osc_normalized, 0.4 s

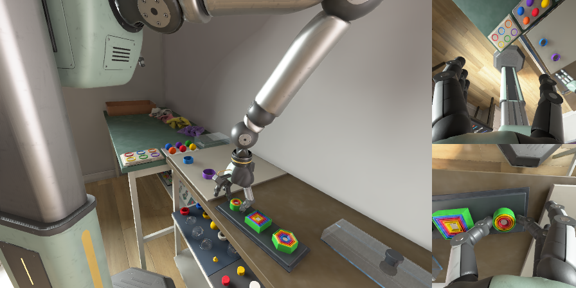R 151 -422 31, 2 2 -100, 61 80 3, 36, tips 0 -27 145, 23 78 145, 0 26 146, -23 84 143. L 395 115 441, 0 0 -100, 0 -100 0, 126, tips 0 76 145, 23 -74 147, 0 -74 147, -23 -74 147. Camera -372 -467 435, 91 21 -36, 24 -97 4

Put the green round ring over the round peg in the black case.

[0.004, 0.003, 0.006, 0.000, 0.000, 0.000, 0.42, 0.000, -0.054, 0.011, 0.000, 0.000, 0.000, 0.000, 0.087, 0.020, 0.000, -0.025, 0.022, 0.000, 0.000, 0.000, 0.000, 0.000, 0.000, -1.00, 0.000, 0.000, 0.000, 0.000, 0.000, 0.000, 0.000, 0.000, 0.000, 0.000, 0.000, 0.000]
